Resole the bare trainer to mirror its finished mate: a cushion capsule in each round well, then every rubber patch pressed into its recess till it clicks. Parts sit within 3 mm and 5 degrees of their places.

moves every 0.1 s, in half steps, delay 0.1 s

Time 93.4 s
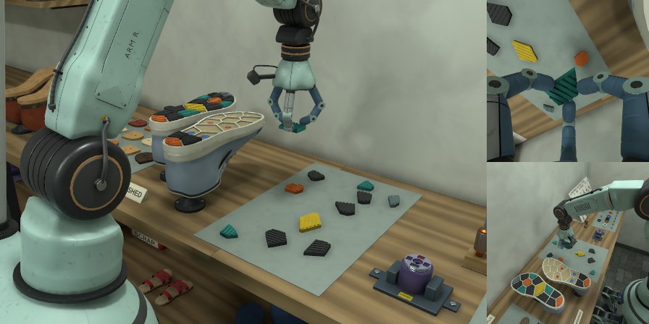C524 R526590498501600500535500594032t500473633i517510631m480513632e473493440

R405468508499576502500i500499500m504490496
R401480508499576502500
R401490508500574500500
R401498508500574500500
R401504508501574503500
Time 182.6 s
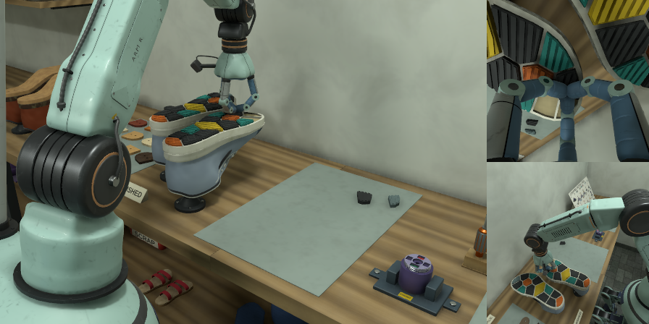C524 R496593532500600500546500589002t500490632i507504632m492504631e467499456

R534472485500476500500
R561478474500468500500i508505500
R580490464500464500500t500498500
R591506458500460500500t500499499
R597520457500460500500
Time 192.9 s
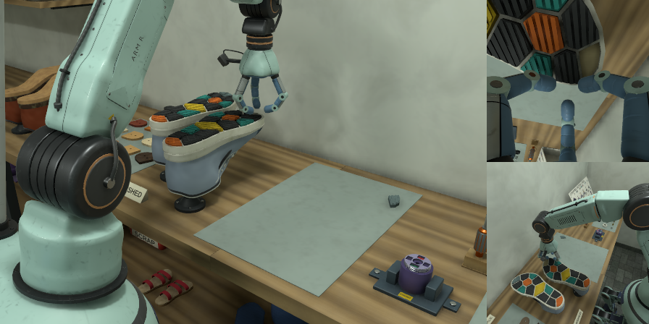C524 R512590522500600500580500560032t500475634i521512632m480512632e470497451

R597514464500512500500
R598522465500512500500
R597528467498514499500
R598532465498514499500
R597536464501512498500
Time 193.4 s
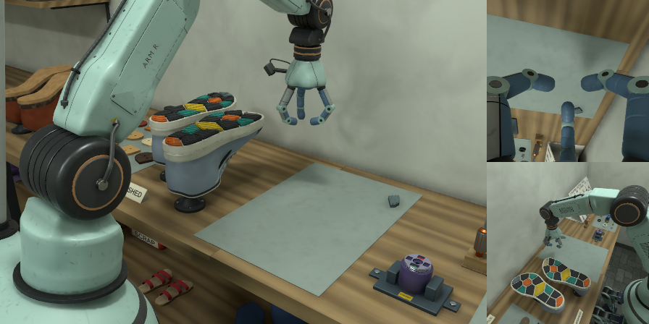C524 R541596511499600500587501549036t500474633i523513633m478513633e484505452

R595538467501512498500
R595540467499512497500
R595546467499512497500
R592550468501514498500
R586552469500514500500
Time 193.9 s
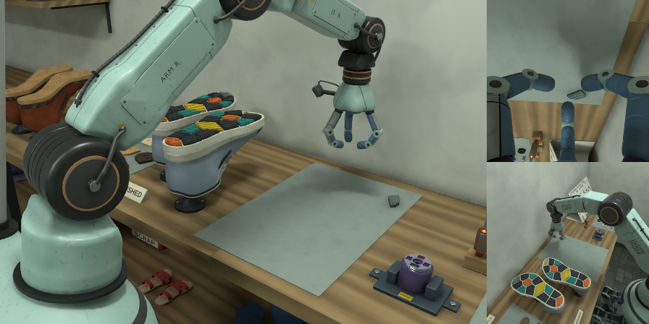C524 R564606503500600500592500540036t500474633i523513633m478513633e497515453

R586556469500512500500
R581564473501510498500
R570570475499510497500
R551568481499508497500
R531560490
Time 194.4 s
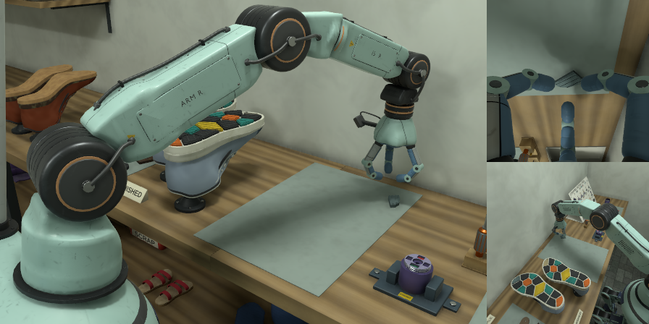C524 R586623495499600500596501530036t500474633i523513633m478513633e512535453

R515544496
R506526499
R500512500
R500504500
hold
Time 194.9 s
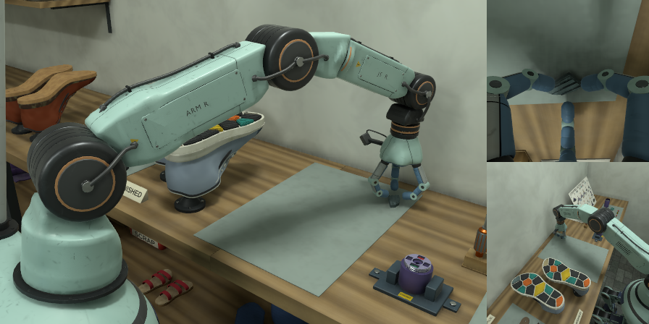C524 R589632494500600500596500529036t500474633i523513633m478513633e516544453

hold
R500508500500502500500
R500516500
R500516500
R500510500t500506500i496498500m504498500
hold
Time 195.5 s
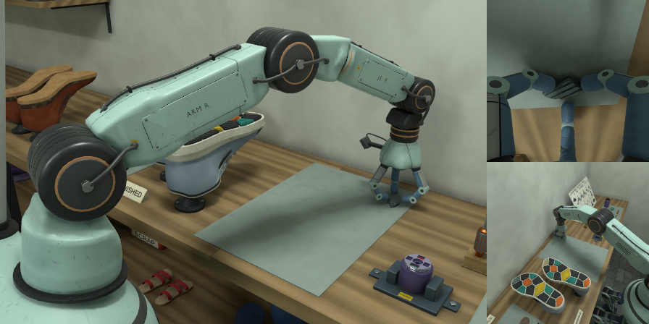C524 R589634494500600500596500528036t500474633i523513633m478513633e516545454

Rt500506500i496498500m504497500
Ri496497500m504497500
Rt500499500i496497500m502499500
Rt500498500i496497500m500500499
Rt500501498i497499498m503498497
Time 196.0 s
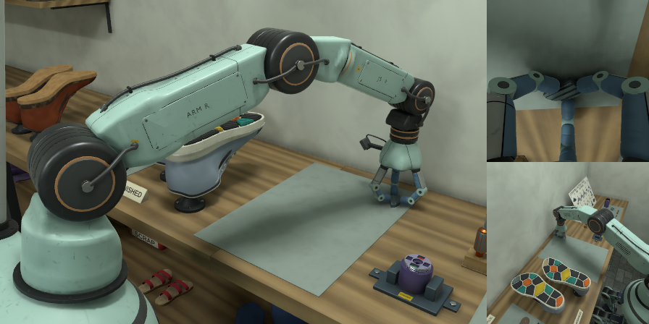C524 R589635494500600500596500528025t500479633i517510633m482511633e516545454

Rt500504497i495498496m506496496
R498498499t500503498i498499497m504498498
R497488501500494500500i498499498m505497498
R495472504500484500500t500504498i497498498m506496497
R483450508500472500500i496498498
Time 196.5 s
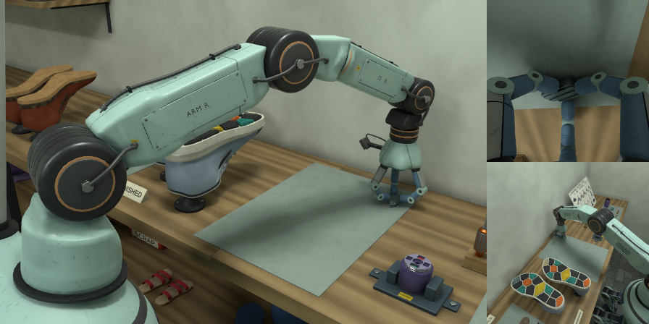C524 R588634494500600500595500530024t500479632i516509632m482511632e516544453

R467432514500460500500
R445424523500454500500
R430424532499452502500m507496496
R420428536499450502500t500505497i495497497m508495495
R414436538500452500500i494497497
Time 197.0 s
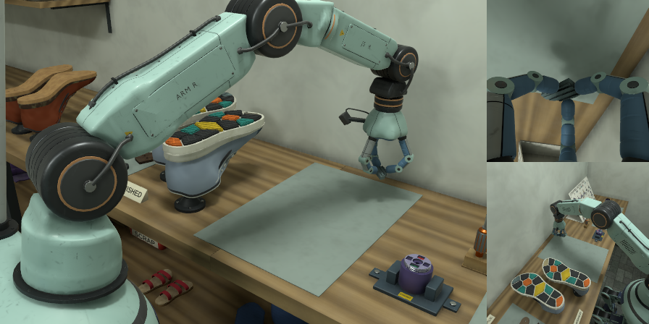C524 R575614500500600500575500566024t500479632i516509632m482510632e504524454

R410442540502452501500t500506497m509495495
R409446542501452503500
R409450542499452502500
R406454543499452502500m509494494
R404458542499452502500i495497497m508495495
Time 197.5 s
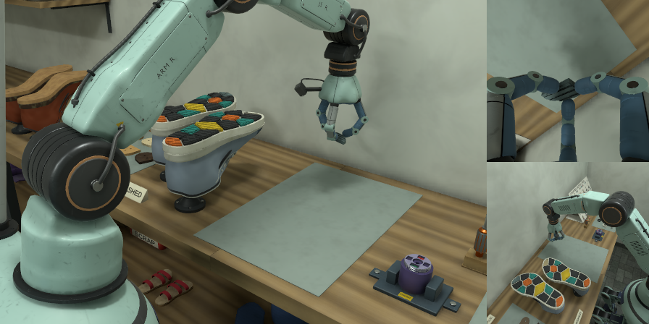C524 R550599512501600500538500593023t500480632i516509632m483511633e488509455

R403460543500450500500t500504498i496498498m506496496
R400464544500450500500
R399470545501452503500
R399476545501456503500
R405482544499464502500m507495495
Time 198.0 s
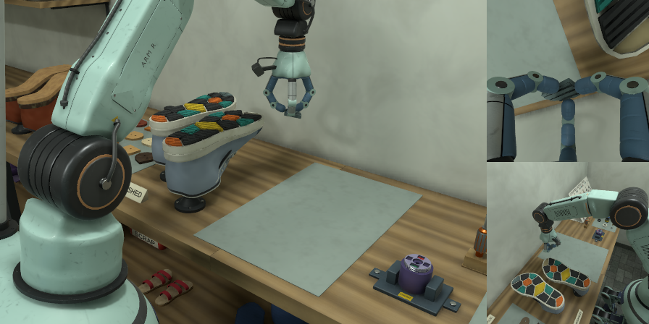C524 R526590523501600500497500600023t500480632i516509632m483511633e477502455

R417494538499474502500
R437506530502484501500
R459512518502492501500
R480514508
R492512504
